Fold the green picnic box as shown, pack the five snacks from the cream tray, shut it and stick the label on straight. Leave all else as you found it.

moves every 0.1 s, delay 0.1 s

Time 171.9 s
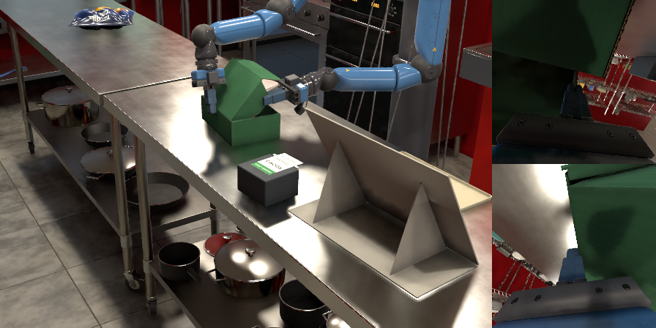C527 R471694725510594467590506543000e526632796 L509679712413511451550507414002e639666751

L501501499
L505500501499501498500
L523496510498502497500
L541492514498503497500
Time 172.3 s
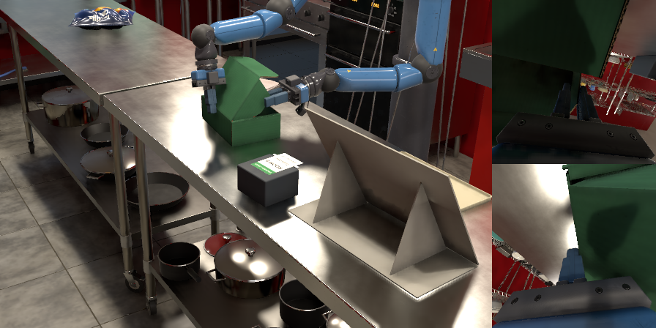C527 R471694725511594467590505543000e526632796 L510679712413512452548505413018e640666751

L538494499
L524497479
L515499469500500500500
L511497471499501499505
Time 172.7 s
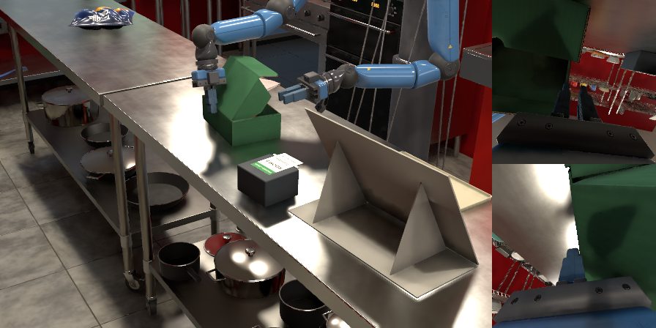C527 R472694726511594467590505544000e526632796 L524677711412513455546502411018e654665754

L505492485498503497500
L500487498497505496500
L498484504497507496500
L498484504497507496500
